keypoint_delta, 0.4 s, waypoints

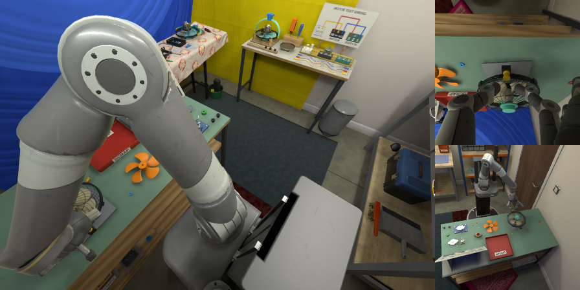R -466 627 108, -40 88 25, -61 -5 -79, 28, tips 0 -26 176, 30 124 157, 0 24 178, -30 125 157. Base. Camera 777, 0 81 59, 100 0 0

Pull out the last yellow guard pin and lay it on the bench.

R498537501504500504498499497t500499501i500500500m500500500r500500501 B500500500
